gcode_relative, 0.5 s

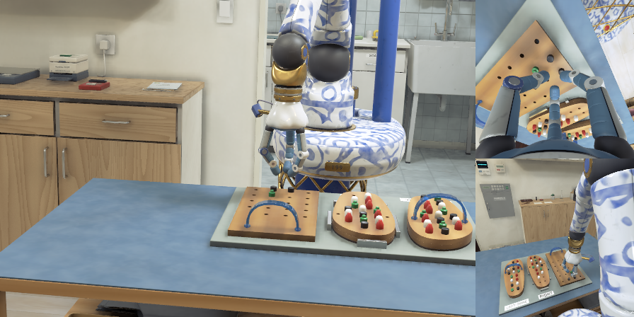R 413 -76 877, 1 1 -100, -37 93 0, 21, tips 0 -18 146, 16 9 147, -16 9 146. Base. Camera 1938 19 1269, -96 -13 -24, -14 99 3

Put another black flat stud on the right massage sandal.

G91 G1 X-5.4 Y-18.1 Z-12.8 A0.0 B0.0 C0.0 S21.0
